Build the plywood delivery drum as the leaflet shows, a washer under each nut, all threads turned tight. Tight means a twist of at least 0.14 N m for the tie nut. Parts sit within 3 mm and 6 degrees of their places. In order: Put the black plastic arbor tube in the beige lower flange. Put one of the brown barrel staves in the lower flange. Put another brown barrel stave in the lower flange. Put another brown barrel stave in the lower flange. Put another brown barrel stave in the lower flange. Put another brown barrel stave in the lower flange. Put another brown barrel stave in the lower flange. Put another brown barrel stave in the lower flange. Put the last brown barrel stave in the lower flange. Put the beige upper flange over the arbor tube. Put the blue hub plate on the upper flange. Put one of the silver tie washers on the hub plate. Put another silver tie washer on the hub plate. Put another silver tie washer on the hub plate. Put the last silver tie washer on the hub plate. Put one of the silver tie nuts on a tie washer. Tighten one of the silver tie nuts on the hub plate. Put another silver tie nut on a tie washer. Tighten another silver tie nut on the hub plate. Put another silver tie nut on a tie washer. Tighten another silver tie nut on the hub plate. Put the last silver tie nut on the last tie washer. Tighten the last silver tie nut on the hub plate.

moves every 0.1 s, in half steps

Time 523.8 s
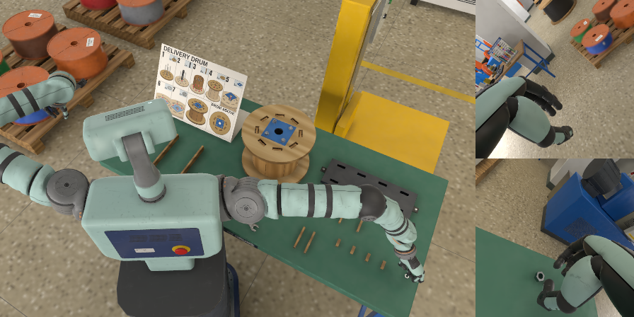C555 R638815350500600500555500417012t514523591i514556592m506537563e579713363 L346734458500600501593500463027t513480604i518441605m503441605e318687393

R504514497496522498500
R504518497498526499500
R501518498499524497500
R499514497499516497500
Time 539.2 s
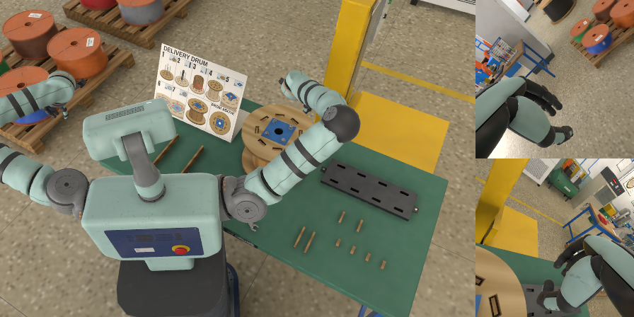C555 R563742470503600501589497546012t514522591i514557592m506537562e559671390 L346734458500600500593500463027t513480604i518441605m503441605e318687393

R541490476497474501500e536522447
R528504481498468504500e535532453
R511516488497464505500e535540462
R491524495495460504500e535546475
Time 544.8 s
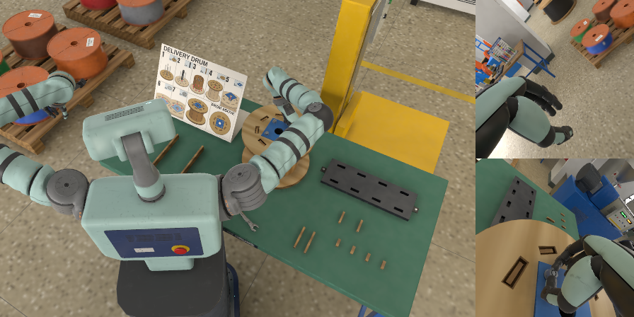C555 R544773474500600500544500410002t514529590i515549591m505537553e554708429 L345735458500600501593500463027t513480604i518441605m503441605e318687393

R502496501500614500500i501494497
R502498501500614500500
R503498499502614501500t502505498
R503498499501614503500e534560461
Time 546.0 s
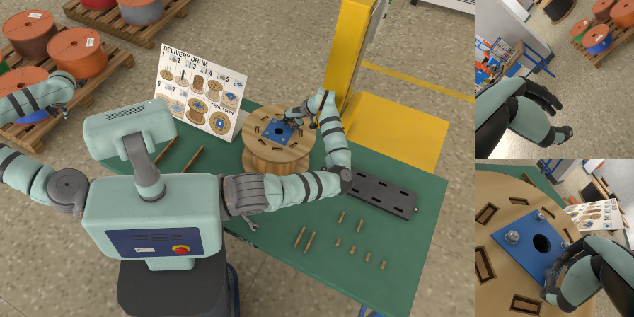C555 R545773475502600499417502556002t515529590i515549591m505538553e571742394 L346734458500600500593500463027t513480604i518441605m503441605e318687393

R502496496504606502500t501506497i501494497e492556446
R500496496504564502500t500502499i500498499
R499496497502522501500t500499500i499500500
Rt500499500i500501500
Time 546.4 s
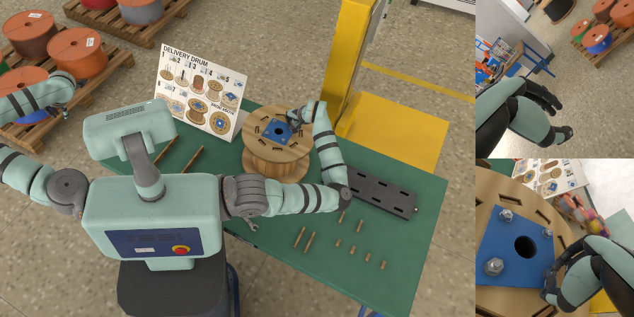C555 R545773475500600500455500589004t514528590i515550592m505538553e570749387 L346734458500600500593500463027t513480604i518441605m503441605e318687393

Rt500498500
Rt500498499i500502499
Rt500494501i499506499m500500501
Rt500495500i499506499m500499505
Rt500498500i499504500m500498506
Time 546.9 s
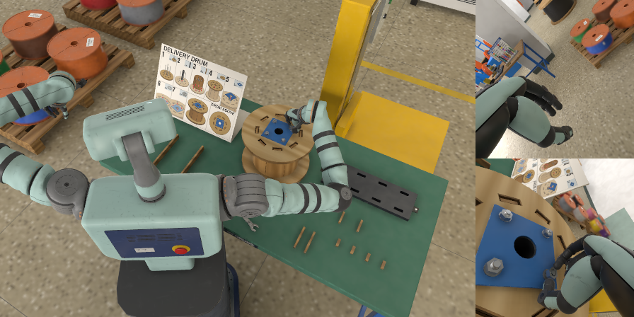C555 R545773475500600500454500589011t514522591i515555591m505537554e570749387 L346734458500600501593500463027t513480604i518441605m503441605e318687393

R498496499502488501500m500499506
R496496500502472501500m500500505
R496498498498444499500
R498500499498410499500m500500502
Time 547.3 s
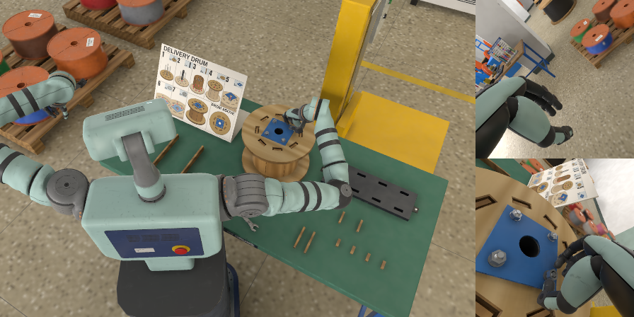C555 R545773475501600500435500576011t514523590i514557591m505536561e571747390 L346734458500600501593500463027t513480604i518441605m503441605e318687393

R498498499500392500500m500500501
R498496499500386500500e488446581
R496496498500386500500
R496494498500386500500
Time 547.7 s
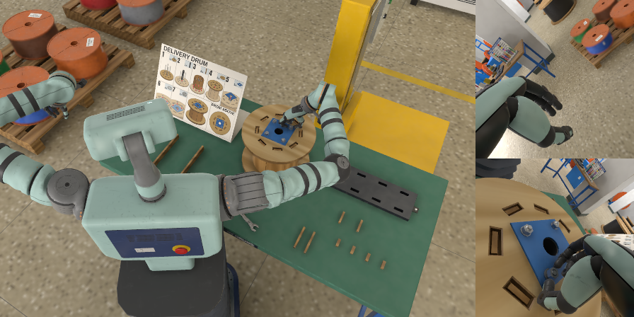C555 R544773475500600500400500500011t514523590i514557591m505536562e569735406 L346734458500600500593500463027t513480604i518441605m503441605e318687393

R497494496500386500500
R498494495501388498500
R498496495501388498500
R497496496499386497500
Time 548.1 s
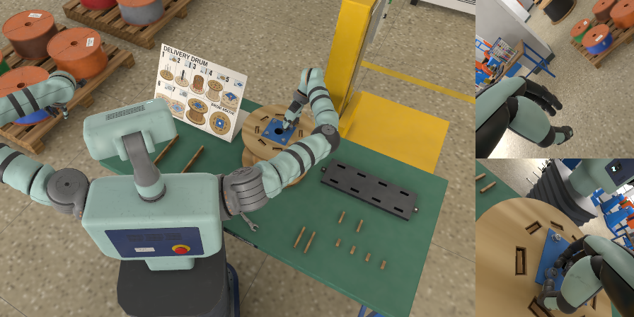C555 R544773475499600501427500432011t514523590i514557591m505536562e560721423 L346734458500600500593500463027t513480604i518441605m503441605e318687393

R497496496500386496500
R498496495500386496500
R501498494499384497500
R503498495499384497500
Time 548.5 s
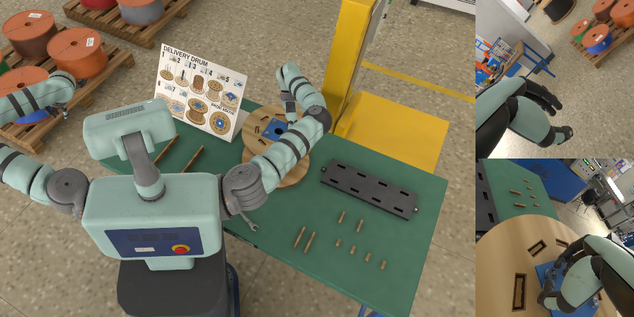C555 R544773475499600500516501401011t514523590i514557591m505536562e554710430 L346734458500600500593500463027t513480604i518441605m503441605e318687393

R500498496499386497500e503474495
R500498496501386498500
R502498496500388500500
R503498499500388500500
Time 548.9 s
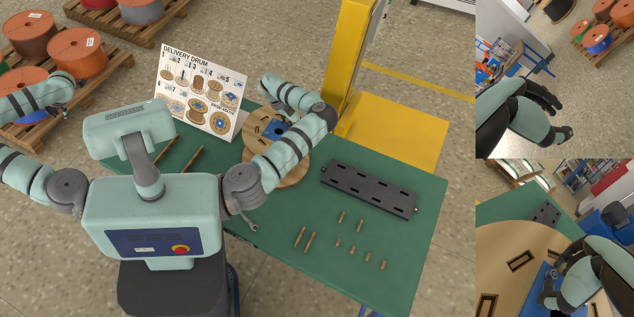C555 R545773474500600500586500450011t514523590i514557591m505536562e557704425 L346734458500600500593500463027t513480604i518441605m503441605e318687393

R503498499500388500500
R501498498500388500500
R501496498500388500500
R503496499500390500500t500501500i500499500
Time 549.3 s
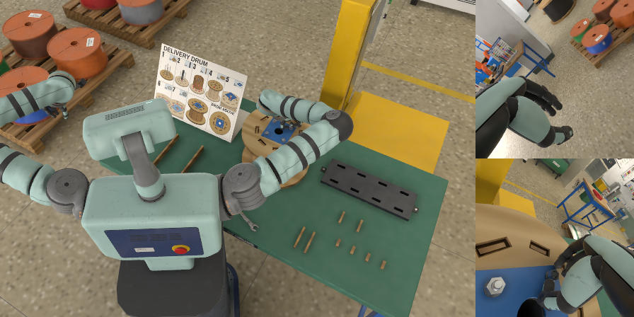C555 R545773475501600499594499534011t514523590i514557591m505536562e566700413 L346734458500600500593500463027t513480604i518441605m503441605e318687393

R503498499501390503500t500502500i500498500
R501498498501390503500t500500501i500500501
R501496498502422501500t500504500i500495500
hold
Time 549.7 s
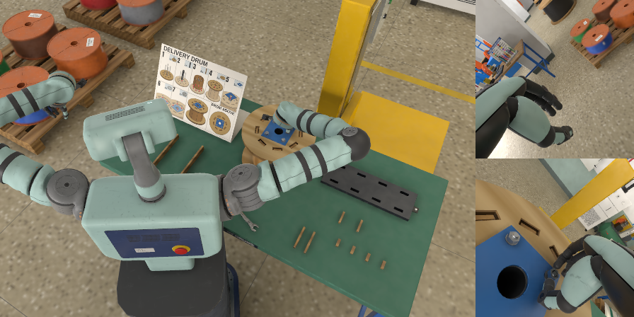C555 R545773474502600500545500589009t514524591i514555592m505536562e572698397 L346734458500600501593500463027t513480604i518441605m503441605e318687393

Ri501495500
R500498500501504503500t500502500i500496500
R500498500501534503500t500499499i500498499
R501496498499576502500t501507496i501492495m500500499
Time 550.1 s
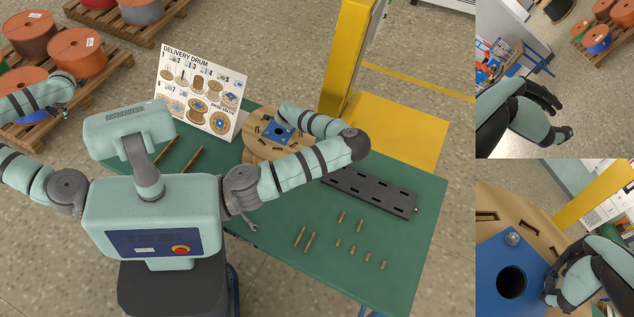C555 R545773475500600500547500588004t514527591i515550592m505536562e572698398 L346734458500600500593500463027t513480604i518441605m503441605e318687393

R499498497500600500500t502516491i503485490m500500497
R498498499501608498500t503520488i504482487
R496496498501608498500m500500497
R496496500500608500500t503521488i504482488m500500497
